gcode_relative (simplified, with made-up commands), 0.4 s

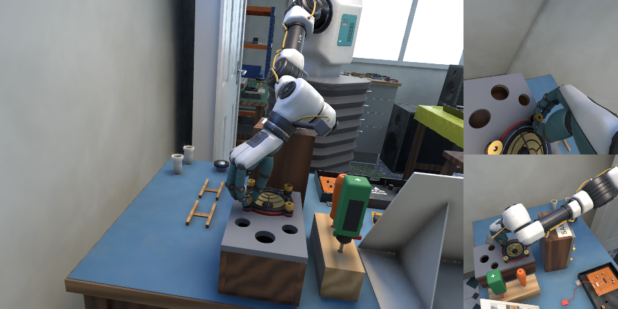R 431 -689 140, 0 0 -100, -14 -99 0, 9, tips 15 36 124, 24 60 125, 6 60 125, -10 43 56, -22 42 51. Base. Camera 879 -1057 456, -76 54 -36, 55 83 7

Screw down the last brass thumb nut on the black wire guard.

G91 G1 X-0.5 Y-0.9 Z-0.2 A0.1 B0.1 C7.8 S12.9
M100 (thumb) -0.9 -11.9 3.5
M100 (index) 1.5 9.8 2.7
M100 (middle) 0.6 7.4 1.6
